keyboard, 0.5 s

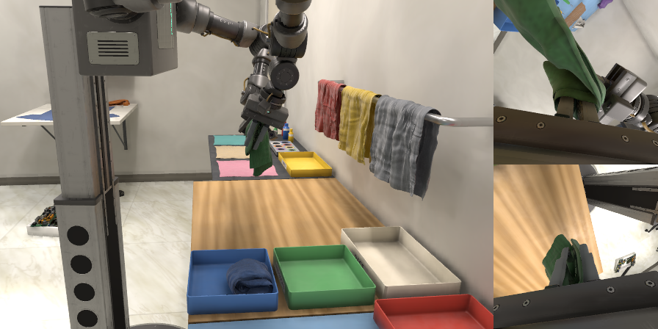R 17 255 1096, -36 91 19, -93 -37 -2, 15. L 24 230 1132, -5 18 -98, 60 -78 -17, 8. Base. Camera 537, 0 28 96, 100 -1 0

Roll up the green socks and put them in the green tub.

R> a1 f1 s4 x6 L> s1 i1 q3 j16
